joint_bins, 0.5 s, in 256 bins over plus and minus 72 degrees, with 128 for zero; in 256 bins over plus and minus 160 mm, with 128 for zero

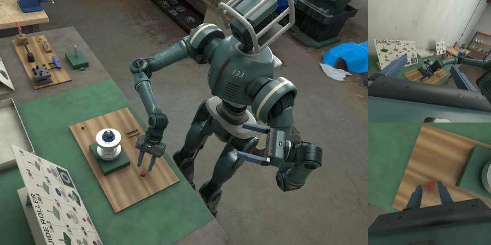R joints 68 16 -87 92 -130 69 48, 501 37 69, 37 23 -90, 52 -85 0, 38. L joints 5 39 54 132 -65 84 -15, 327 307 423, 62 -78 -7, -78 -62 6, 110. Torso joints 481. Base. Camera 918 606 1095, -50 -48 -72, -79 59 15

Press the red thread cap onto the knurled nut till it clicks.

123 125 126 118 125 121 125 89 128 128 128 128 128 128 128 255 128 128 128 128
